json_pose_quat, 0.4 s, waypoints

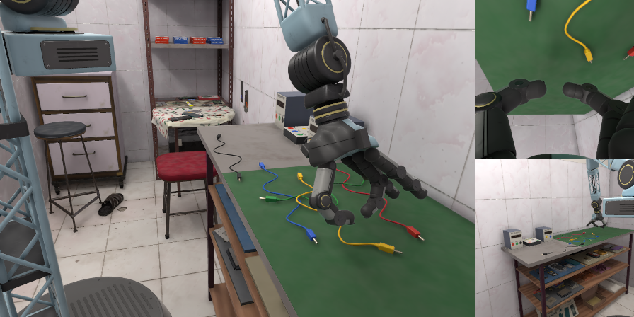R 379 -671 937, -1 -45 -89, 97 -21 9, 22, tips 0 -24 158, 30 125 157, 0 21 160, -30 125 157. Camera -100 -922 1242, 58 72 -37, 78 -62 2
{"arm": {"position": [0.379, -0.671, 0.937], "rotation": [0.179, 0.762, 0.604, -0.151], "gripper": 0.022, "thumb": [0.000, -0.024, 0.158], "index": [0.030, 0.125, 0.157], "middle": [0.000, 0.021, 0.160], "ring": [-0.030, 0.125, 0.157]}}

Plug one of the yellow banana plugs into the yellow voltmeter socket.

{"arm": {"position": [0.424, -0.683, 0.927], "rotation": [0.225, 0.610, 0.750, -0.117], "thumb": [0.000, -0.025, 0.157], "middle": [0.000, 0.022, 0.160]}}
